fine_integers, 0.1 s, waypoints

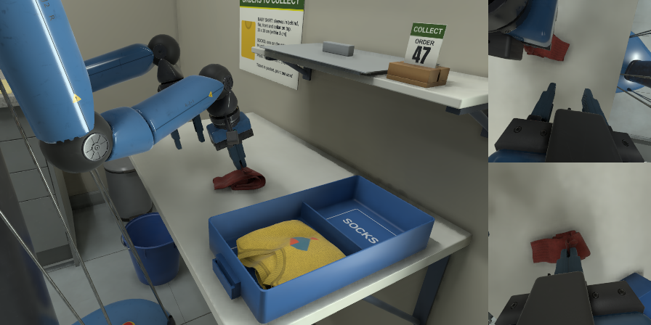R 435 44 883, 29 13 -95, 95 5 29, 4. L 323 117 926, 19 -17 -97, -98 -12 -17, 50. Base. Camera 222 -693 1257, 26 86 -44, 96 -29 1
43513,4405,88288,20328,21876,4422,408,32256,11675,92555,23101,-20829,4030,5037,0,0,0

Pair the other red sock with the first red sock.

42322,4447,87369,21015,21063,4722,269,32261,11666,92536,23133,-20978,4079,5037,9,17,-1
